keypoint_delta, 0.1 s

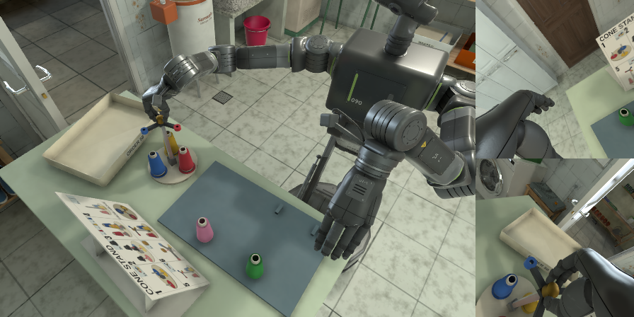R -261 695 728, -1 100 0, -92 -1 39, 15, tips 14 30 124, 24 60 126, 6 59 125, -10 43 56, -22 42 51. L 182 561 283, 0 100 0, 56 0 83, 96, tips 15 12 123, 21 -106 124, 4 -106 125, -13 -107 122, -28 -104 102. Camera 941, -1 78 63, 100 1 0

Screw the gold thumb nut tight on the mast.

R499500500488499504515499493t503510497i499493497m500496498r500499500l500500500 L500500500500500500500500500
